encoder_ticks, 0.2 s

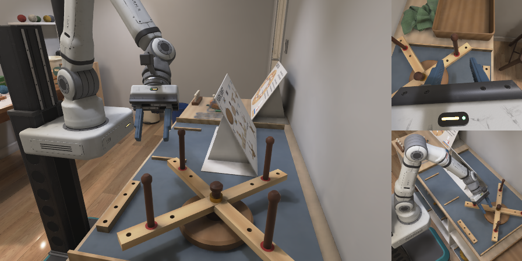R joints 22 14 127 -77 38 -59, 456 -307 249, 13 -70 -70, -98 -19 0, 52. Torso joints 522. Base. Camera 663 -793 480, -20 90 -39, 98 21 -1
2301,2212,3492,1166,2480,1382,52,522,0,0,2048

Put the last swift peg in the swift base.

2288,2192,3482,1214,2496,1336,60,522,0,0,2048
